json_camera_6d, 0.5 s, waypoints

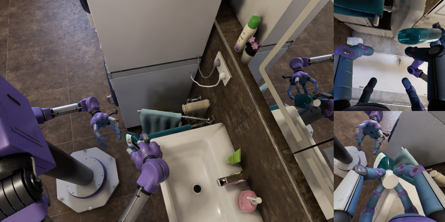R -122 165 1015, -30 -22 93, 95 1 31, 35, tips 0 -26 177, 27 -1 178, 0 28 177, -27 1 178. L -325 162 1229, 58 76 -29, 70 -65 -30, 111, tips 0 65 179, 66 0 179, 0 -66 179, -66 0 179. Camera 1958, 7 -42 -91
{"right": {"position": [-0.122, 0.165, 1.015], "rotation": [0.076, -0.975, -0.208, 0.951, 0.008, 0.309], "gripper": 0.035, "thumb": [0.000, -0.026, 0.177], "index": [0.027, -0.001, 0.178], "middle": [0.000, 0.028, 0.177], "ring": [-0.027, 0.001, 0.178]}, "left": {"position": [-0.325, 0.162, 1.229], "rotation": [0.413, 0.032, 0.910, 0.704, -0.645, -0.297], "gripper": 0.111, "thumb": [0.000, 0.065, 0.179], "index": [0.066, 0.000, 0.179], "middle": [0.000, -0.066, 0.179], "ring": [-0.066, 0.000, 0.179]}}

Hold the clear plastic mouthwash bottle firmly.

{"right": {"position": [-0.199, 0.259, 1.091], "rotation": [-0.026, -0.971, -0.238, 0.922, -0.115, 0.369], "gripper": 0.020, "thumb": [0.000, -0.001, 0.161], "index": [-0.011, 0.004, 0.152], "middle": [0.001, -0.010, 0.152], "ring": [0.012, -0.002, 0.151]}, "left": {"position": [-0.325, 0.162, 1.229], "rotation": [0.412, 0.030, 0.911, 0.704, -0.644, -0.298], "gripper": 0.112, "thumb": [0.000, 0.065, 0.179], "index": [0.066, 0.000, 0.179], "middle": [0.000, -0.066, 0.179], "ring": [-0.066, 0.000, 0.179]}}
